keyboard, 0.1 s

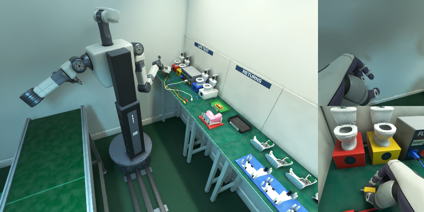R 80 869 1673, 6 82 57, 100 0 -9, 1, tips 12 35 124, 16 57 126, 7 45 63, -10 43 55, -22 42 50. L -731 769 1311, 51 82 26, 45 0 -89, 12, tips 15 -28 124, 15 -65 125, 6 -44 74, -10 -40 66, -22 -39 59. Base. Camera 894, -1 63 78, 100 2 0

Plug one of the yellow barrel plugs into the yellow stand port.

R> f2 x1
